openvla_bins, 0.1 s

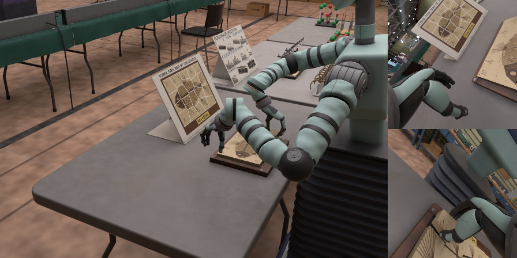R 324 12 1610, -2 90 44, 84 25 -48, 32, tips 13 16 105, 17 59 105, 3 61 105. L 70 61 1412, -2 90 44, 67 34 -66, 55, tips 12 -5 104, 18 -73 106, 3 -73 105. Base. Camera 771, 2 -90 -44

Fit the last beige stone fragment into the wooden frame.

129 128 127 127 125 128 55 128 128 128 128 128 128 128 128 128 128 128 128 128 128 128 175 128 128 128 128 128 128 128 128 128 128 128 128
